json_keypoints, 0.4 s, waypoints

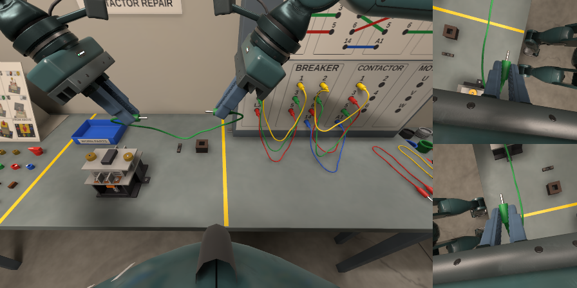R 397 -12 312, 4 51 -86, 100 -4 3, 12. L 382 162 309, 1 -49 -87, -100 -1 -1, 12. Base. Head 0 44. Camera 111 0 494, 72 0 -69, 0 -100 0
{"right": {"points": [392.2, -73.5, 414.8, 381.1, -11.4, 311.4, 413.4, -12.6, 312.3]}, "left": {"points": [380.4, 220.9, 413.9, 365.4, 161.7, 309.3, 397.8, 162.1, 309.5]}, "base": [0.0, 0.0, 0.000], "head": [0.000, 0.767]}

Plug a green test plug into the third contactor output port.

{"right": {"points": [377.2, -86.0, 420.9, 405.8, -30.3, 318.0, 422.1, -42.6, 317.9]}, "left": {"points": [372.2, 182.4, 420.3, 399.8, 129.4, 315.7, 416.2, 141.3, 316.0]}}
